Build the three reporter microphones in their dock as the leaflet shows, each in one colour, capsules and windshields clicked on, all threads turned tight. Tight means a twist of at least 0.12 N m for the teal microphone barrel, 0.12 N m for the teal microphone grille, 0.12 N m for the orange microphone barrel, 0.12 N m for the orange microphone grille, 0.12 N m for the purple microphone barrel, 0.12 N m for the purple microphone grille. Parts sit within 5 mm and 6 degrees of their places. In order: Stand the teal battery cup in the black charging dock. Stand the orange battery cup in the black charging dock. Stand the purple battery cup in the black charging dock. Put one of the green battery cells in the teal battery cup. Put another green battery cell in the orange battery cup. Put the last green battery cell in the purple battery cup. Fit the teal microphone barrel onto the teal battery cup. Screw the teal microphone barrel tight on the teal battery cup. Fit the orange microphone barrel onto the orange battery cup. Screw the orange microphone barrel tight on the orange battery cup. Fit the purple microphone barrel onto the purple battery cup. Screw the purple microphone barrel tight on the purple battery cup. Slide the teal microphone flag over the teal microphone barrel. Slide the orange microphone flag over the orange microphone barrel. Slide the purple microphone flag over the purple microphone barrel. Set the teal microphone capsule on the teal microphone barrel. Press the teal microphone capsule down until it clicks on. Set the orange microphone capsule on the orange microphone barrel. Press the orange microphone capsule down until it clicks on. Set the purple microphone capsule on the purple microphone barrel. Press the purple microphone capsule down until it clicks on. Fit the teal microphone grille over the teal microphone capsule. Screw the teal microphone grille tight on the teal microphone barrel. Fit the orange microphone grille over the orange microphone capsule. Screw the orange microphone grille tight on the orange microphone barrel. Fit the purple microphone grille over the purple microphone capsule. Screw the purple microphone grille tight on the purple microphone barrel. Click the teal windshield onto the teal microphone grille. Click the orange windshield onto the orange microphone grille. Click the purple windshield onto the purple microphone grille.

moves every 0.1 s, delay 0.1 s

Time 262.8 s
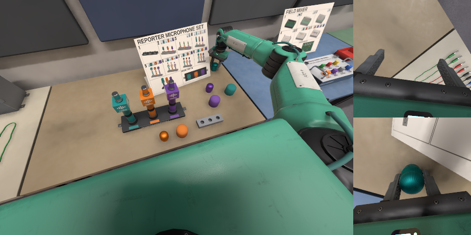C560 R567641434500600500424500565042e599570348 L362571291500600500443500418110e342550208

R500477499
R500463498
R500452498
R500447498
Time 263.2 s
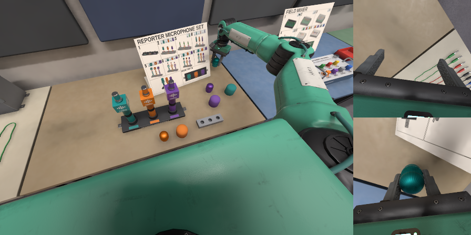C560 R567627434500600500424500565042e601563347 L362571291500600499443500418110e342550208

R498447497
R492451492500497500500
R485455485500494500500
R477462478500491500500
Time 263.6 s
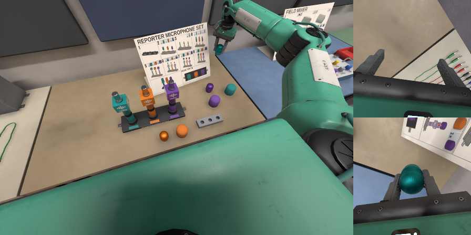C560 R562603430501600501420500560042e604555346 L362571291500600499443500418110e342550208

R470469473499488500500
R464479469499486500500
R461486466499486500500
R461490465499485500500
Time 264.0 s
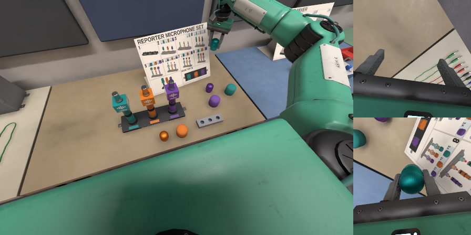C560 R549595418501600500411501545042e606551345 L362571291500600499443500418110e342550208

R461491465499485501500e497495501
R461491465499485501500
R461491465500485500500
R460491465500485500500
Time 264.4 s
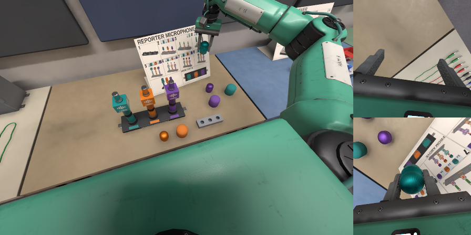C560 R529591401501600501402501520042e604549346 L362571291500600499443500418110e342550208

R460491465499485501500
R461491465499485501500
R461490465499485500500
R461490465500485500500
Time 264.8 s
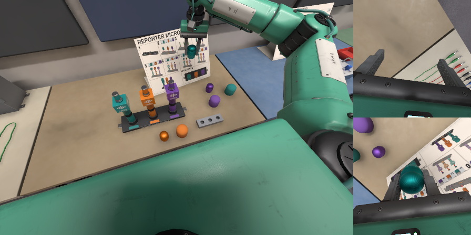C560 R514587387501600500400501500042e597548349 L362571291500600499443500418110e342550208

R461490465500485500500
R462490465499485500500e474491508
R462491466499485500500
R461491465500486500500
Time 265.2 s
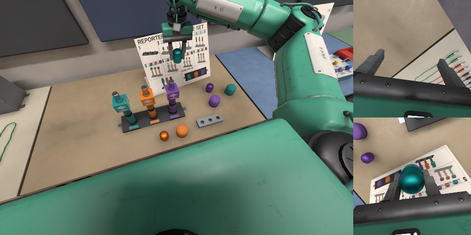C560 R495583370501600500403501474042e586545353 L362571291500600500443500418110e342550208

R461490465500486501500
R462490465500485501500
R462491465500485500500
R462491465500485500500e462485502
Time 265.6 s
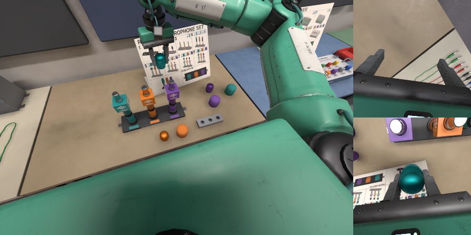C560 R480579357501600500410501456042e571542355 L362571291500600500443500418110e342550208

R462491466499485500500e463478499
R462491466499485500500e460481497
R462494465500485501500
R462498465500485501500
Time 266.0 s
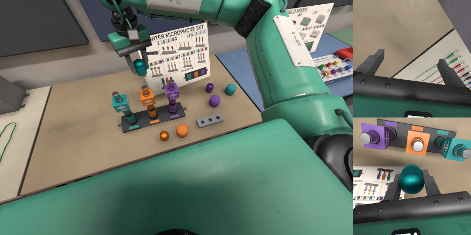C560 R463576342501600500423501436042e553534354 L362571291500600500443500418110e343550208

R463501466500485500500
R465504468500486500500
R469505472500488501500
R479503479500492501500
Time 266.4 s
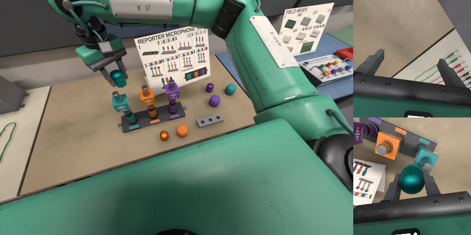C560 R446578327501600500439501421042e536535351 L363571292500600500443500418110e343550208

R488501488500495501500
R495500494
hold
R502499499500500500500
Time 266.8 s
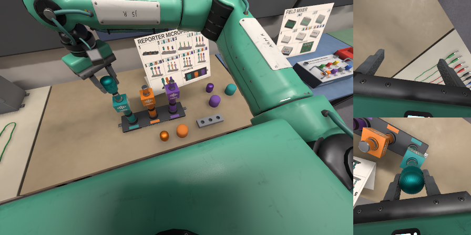C560 R443578324500600500442500419042e532535350 L363571292500600500443500418110e343550208

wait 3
R502499500
R503499500
hold
hold
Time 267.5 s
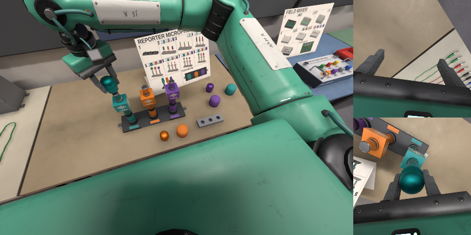C560 R444578325500600500442500419042e532535350 L363571292500600500443500418110e343550208

hold
R500505499
R500511499
R500515499
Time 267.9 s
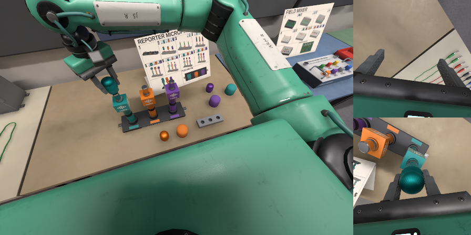C560 R443582324500600500442500419042e532536351 L363571292500600500443500418110e343550208

R501516500
R502517500
R502517499
R501513499
